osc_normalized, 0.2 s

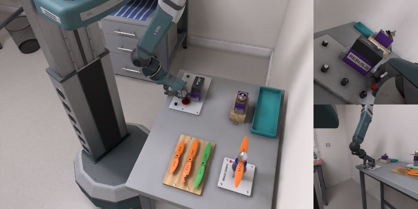R 355 154 8, 5 12 -99, 95 30 9, 23, tips 16 20 107, 17 73 107, 6 43 74. Base. Camera 869 -433 844, -49 45 -75, 72 69 -6

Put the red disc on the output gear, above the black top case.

[-0.001, 0.003, 0.045, -0.007, 0.006, 0.006, 0.51, 0.000, 0.000, 0.000, 0.000, 0.000, 0.000, 0.000, 0.000, 0.000, 0.000, 0.000, 0.000]
